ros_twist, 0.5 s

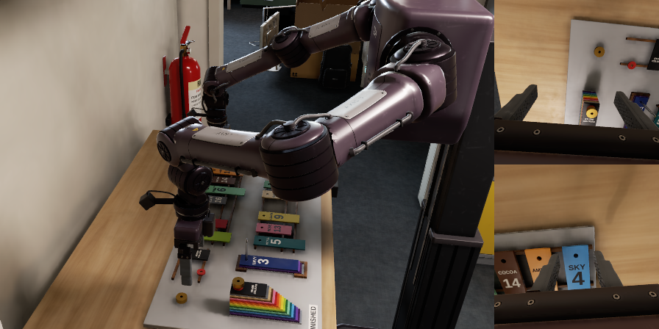R 555 -437 790, 0 0 -100, 2 -100 0, 48. L 466 266 935, 0 0 -100, 2 -100 0, 110. Base. Camera 262 1047 1632, 11 -86 -50, -99 -14 3

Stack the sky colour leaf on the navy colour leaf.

right_twist: {linear: {x: -0.007, y: 0.003, z: -0.017}, angular: {x: 0.00, y: 0.00, z: 0.00}}
right_gripper: {position: 0.048}
left_twist: {linear: {x: 0.000, y: -0.001, z: 0.000}, angular: {x: 0.00, y: 0.00, z: 0.00}}
left_gripper: {position: 0.110}
cmd_vel: {linear: {x: 0.000, y: 0.000}, angular: {z: 0.000}}
